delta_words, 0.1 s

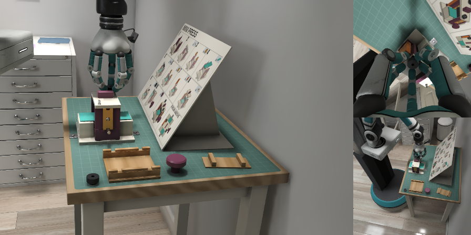R -156 286 973, 0 100 0, 9 0 -100, 31, tips 0 -23 147, 22 -7 146, 14 19 146, -14 19 147, -22 -7 146. Base. Camera 411, 3 35 94, 100 -7 0

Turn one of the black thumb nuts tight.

R down 1 ccw 23 open 1t500500500i500500500m500500500r500500500l500500500
